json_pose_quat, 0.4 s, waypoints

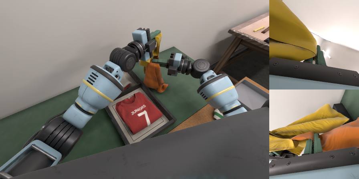R 580 -244 992, 59 80 -10, 5 -16 -99, 3. L 591 -243 1130, 56 -83 4, 18 17 97, 8. Base. Head -15 52. Camera 131 -19 1398, 59 -16 -79, -26 -97 0
{"right": {"position": [0.580, -0.244, 0.992], "rotation": [0.622, -0.719, 0.183, -0.252], "gripper": 0.003}, "left": {"position": [0.591, -0.243, 1.130], "rotation": [0.710, 0.633, 0.283, 0.122], "gripper": 0.008}, "base": [0.000, 0.000, 0.000], "head": [-0.262, 0.909]}

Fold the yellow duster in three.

{"right": {"position": [0.579, -0.244, 0.992], "rotation": [0.599, -0.732, 0.129, -0.299], "gripper": 0.001}, "left": {"position": [0.590, -0.242, 1.133], "rotation": [0.696, 0.656, 0.235, 0.171], "gripper": 0.006}}
